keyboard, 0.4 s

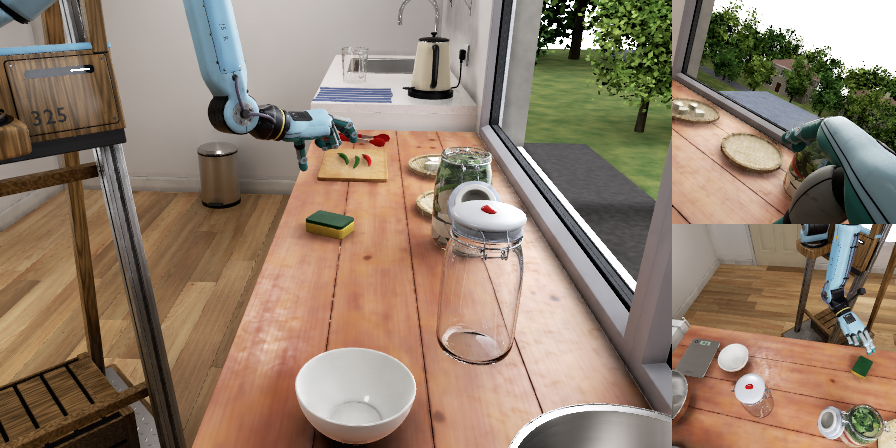R -18 333 1156, 36 81 46, 84 -50 22, 96, tips 15 -11 124, 24 104 125, 6 104 125, -10 40 66, -21 39 59. Camera 535, 0 40 92, 100 0 0

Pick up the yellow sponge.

> a4 f33 w21 k15 q3 l5 x1 thumb 0 1 0 index 0 -1 0 middle 0 -1 0
